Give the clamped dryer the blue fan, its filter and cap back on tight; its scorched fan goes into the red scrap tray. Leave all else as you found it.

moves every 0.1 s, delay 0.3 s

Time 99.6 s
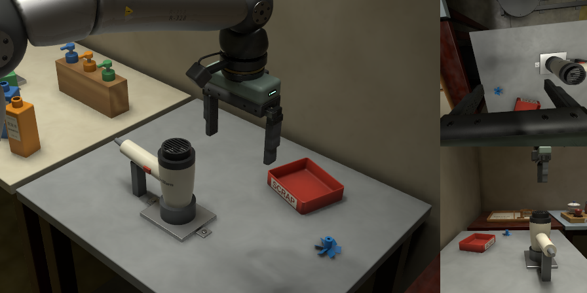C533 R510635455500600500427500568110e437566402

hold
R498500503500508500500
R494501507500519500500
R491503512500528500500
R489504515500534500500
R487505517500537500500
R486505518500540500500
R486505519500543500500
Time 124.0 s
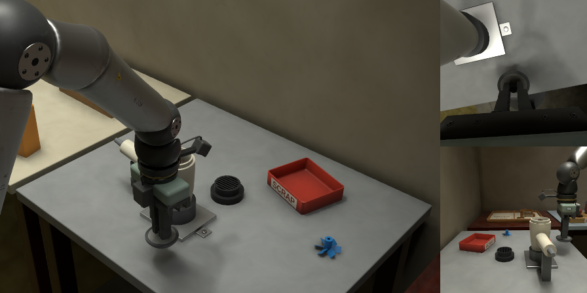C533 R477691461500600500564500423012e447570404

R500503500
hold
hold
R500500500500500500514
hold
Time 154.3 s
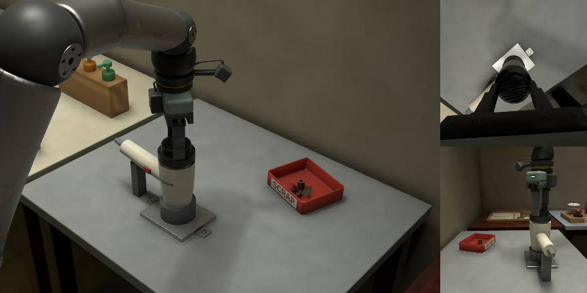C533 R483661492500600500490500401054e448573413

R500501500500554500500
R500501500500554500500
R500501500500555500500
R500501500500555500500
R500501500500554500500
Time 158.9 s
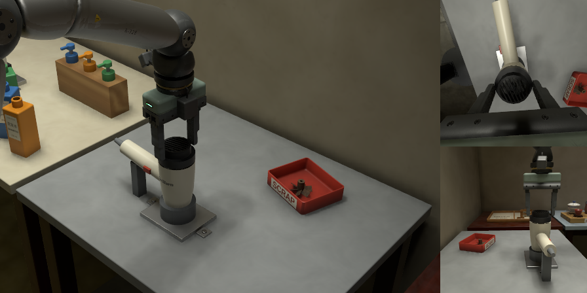C533 R483661492500600500558500581068e430572425

R500500500500446500500
R500500500500446500500
R500500500500446500500
R500500500500446500500
R500500500500446500500
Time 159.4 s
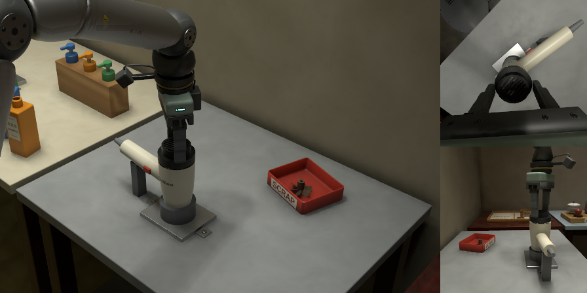C533 R483661492500600500450500587068e434572422

R500500500500446500500
R500500500500446500500
R500500500500446500500
R500501500500446500500e503500499
R500500500500446500500
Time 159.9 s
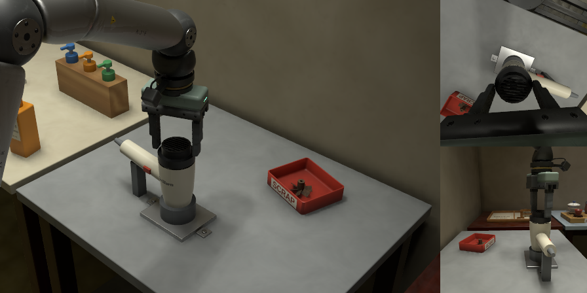C533 R483661492500600500401500511068e437572419

R500500500500446500500
R501500499500446500500
R500500500500446500500
R500500500500446500500
R500500500500446500500
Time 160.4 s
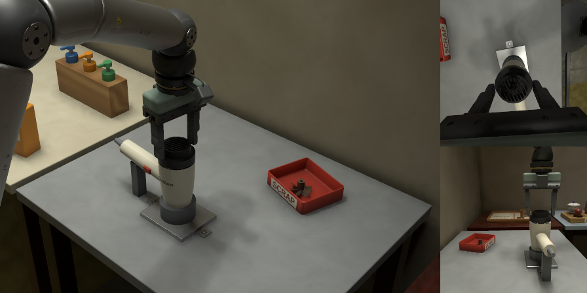C533 R483661492500600500440500420068e440572418

R500500500500446500500
R500500500500446500500
R500500500501449500500
R499500500501463500500
R500500500500477500500
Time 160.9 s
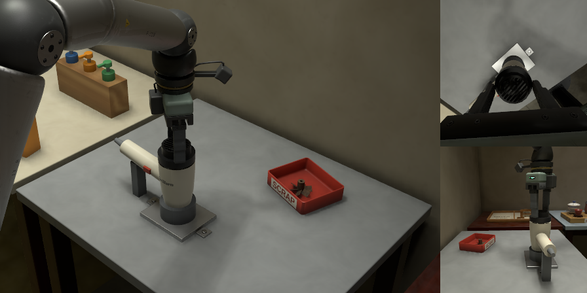C533 R483661492500600500539500408068e445573415

R500500500500483500500
R500501500500483500500e507502497
R500500500500484500500e518505492
R500500500500491500500
hold
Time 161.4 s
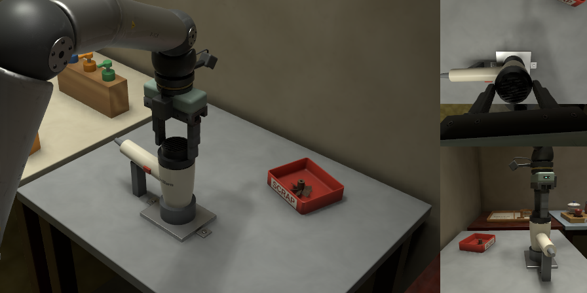C533 R482661492500600500585500448068e447573414

R499500501
hold
hold
R500500500500500500460
R500500500500500500460
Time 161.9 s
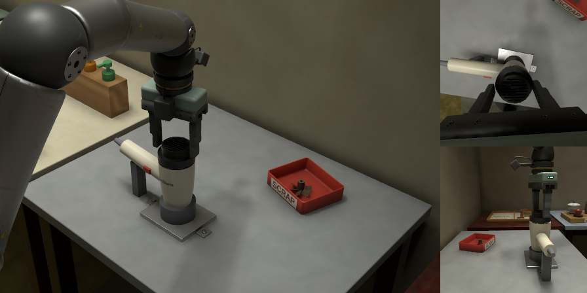C533 R483661492500600500589500455068e451574412

R500500500500500500460
R500500500500500500490
R500500500500501500490
R500500500500511500490
R500500500500527500500
R500500500500541500500
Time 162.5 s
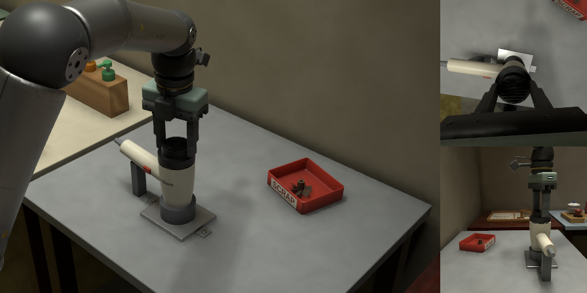C533 R483661492500600500589500454055e451574412

R500500500500548500500
R500500500500550500500
R500500500500551500500
R500500500500551500500
R500500500500551500500
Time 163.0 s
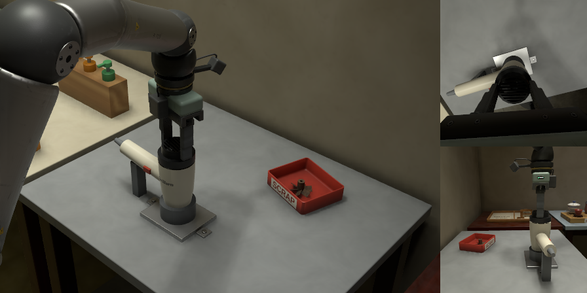C533 R483661492500600500542500409055e447573414

R500500500500551500500
R500500500500551500500
R500500500500551500500
R500500500500551500500
R500500500500551500500
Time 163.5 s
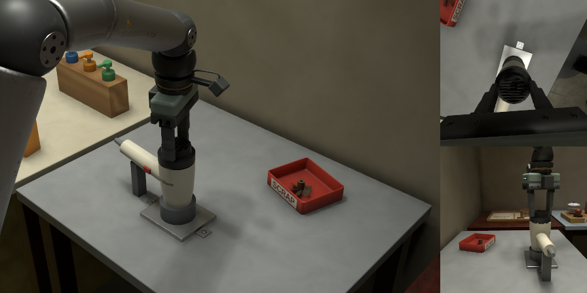C533 R483662492500600500448500415055e443572416

R500500500500551500500
R500500500500551500500
R500500500500551500500
R500500500500551500500
R500500500500551500500
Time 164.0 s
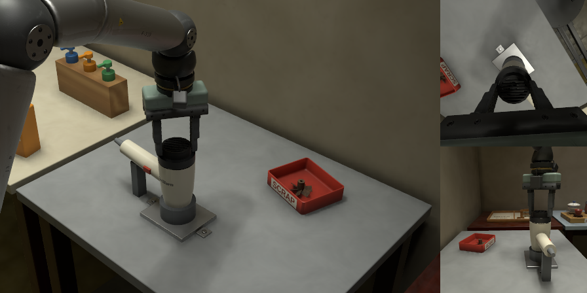C533 R483662492500600500400500496055e439572419

R500500500500551500500
R500500500500551500500
R500500500500551500500
R500500500500550500500
R500500500500551500500
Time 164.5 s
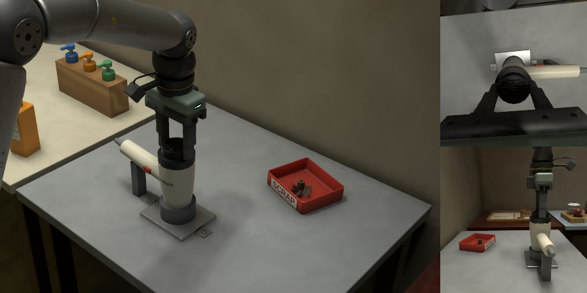C533 R483662492500600500450500586055e435572421

R500500500499551500500
R500500500499551500500
R500500500500551500500
R500500500500551500500
R500500500499551500500
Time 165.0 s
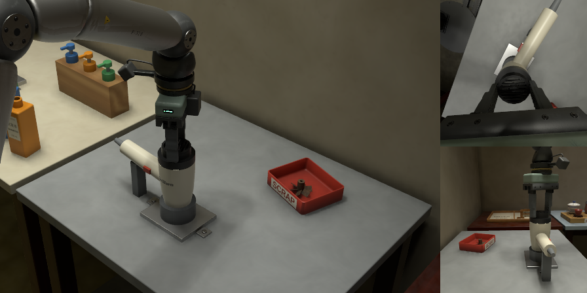C533 R483662492500600500543500590055e432572423

R500500500500548500500
R500500500500542500500
R500500500500536500500
R500500500500530500500
R500500500500524500500
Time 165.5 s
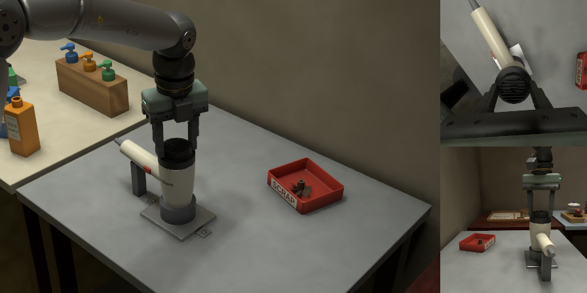C533 R483662492500600500596500527055e429572426

R500500500500519500500
R500500500500513500500
R500500500500508500500
R500500500500505500500
R500500500500504500500
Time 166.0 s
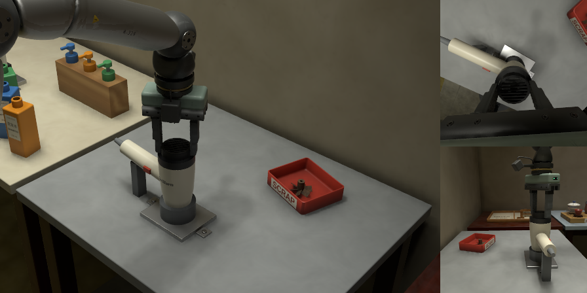C533 R483662492500600500598500480055e427573427

R500500500500505500500
R500500500500505500500
R500500500500504500500
R500500500500504500500
R500500500500500500500
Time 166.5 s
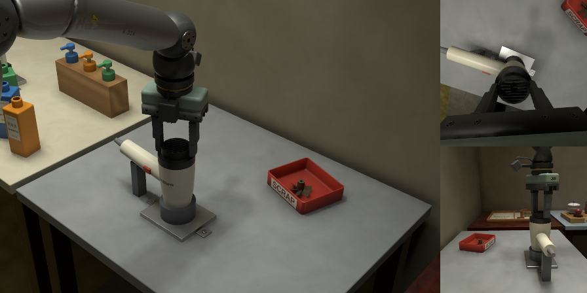C533 R483662492500600500596500471055e427573427

hold
hold
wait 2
R500500500500500500520
hold
hold
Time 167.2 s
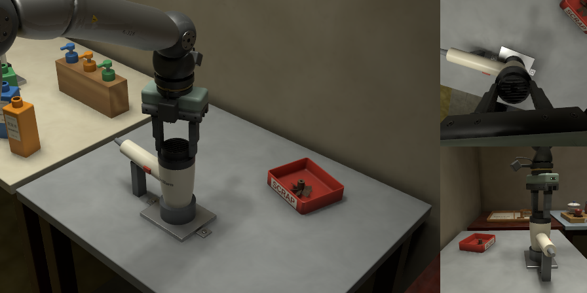C533 R483662492500600500595500470055e427573427

hold
R500500500500500500535
R500489500
R500475500
R500463500
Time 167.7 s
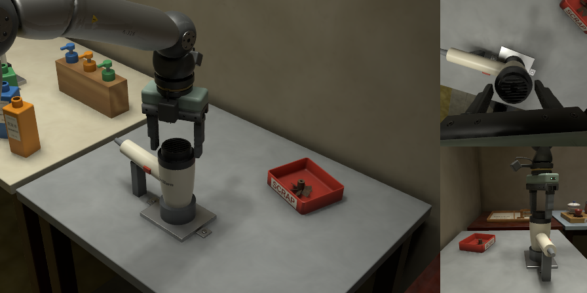C533 R483662492500600500595500470104e427573427

R500458500
R500461500
R500469500
R500481500
hold
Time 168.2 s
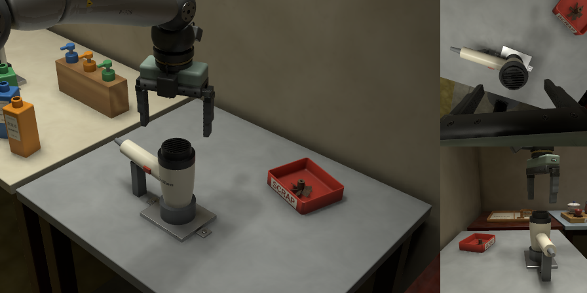C533 R483645492500600500595500470110e425570423

hold
hold
R500500500
hold
hold
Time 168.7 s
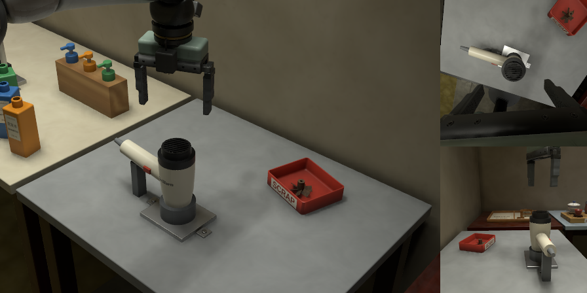C533 R483638492500600500595500470110e425570422

hold
hold
hold
hold
hold
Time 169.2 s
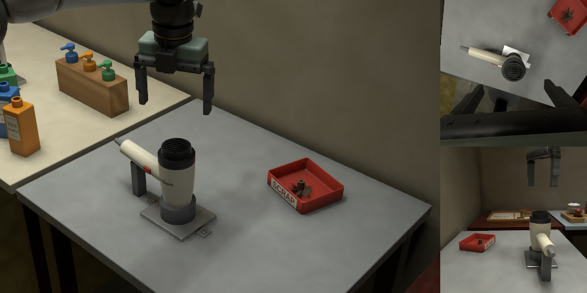C533 R483638492500600500595500470110e425570422

hold
hold
hold
hold
hold
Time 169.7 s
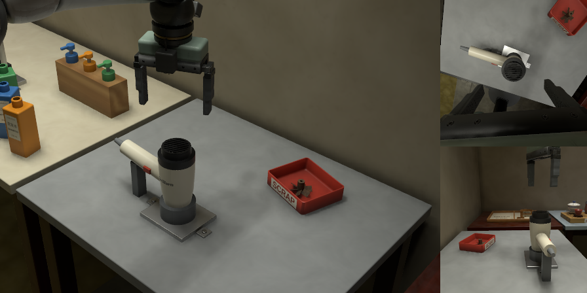C533 R483638492500600500595500470110e425570422

done
